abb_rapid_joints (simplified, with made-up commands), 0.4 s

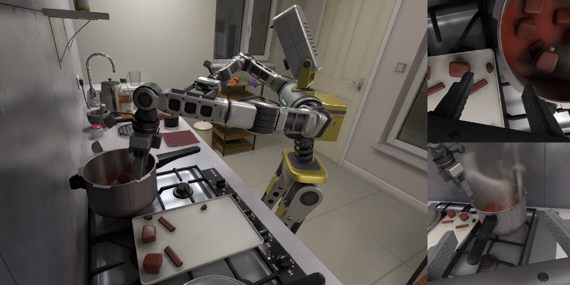R joints 116 31 -106 109 -133 18 67, 501 77 331, 53 80 -27, 84 -55 1, 110. L joints 108 44 -106 40 -81 89 2, 584 468 220, 17 5 -99, 13 -99 -2, 62. Torso joints 459. Base. Camera 354 988 582, 5 -89 -45, -99 -8 6
T_ROB_R: MoveAbsJ [116.3,30.9,-106.0,108.8,-133.4,17.6,67.3], v10, fine, tool0;
T_ROB_R: g_MoveTo 110.0;
T_ROB_L: MoveAbsJ [108.5,43.9,-105.6,40.2,-81.3,88.7,2.4], v10, fine, tool0;
T_ROB_L: g_MoveTo 61.6;
Set_torso [458.6];
Set_base [0.0,0.0,0.0];

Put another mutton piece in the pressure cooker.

T_ROB_R: MoveAbsJ [116.2,31.0,-106.0,108.8,-133.4,17.5,67.3], v10, fine, tool0;
T_ROB_L: MoveAbsJ [104.7,52.3,-108.1,40.6,-79.5,84.7,1.0], v300, fine, tool0;
T_ROB_L: g_MoveTo 64.6;
Set_base [0.0,-0.1,0.0];
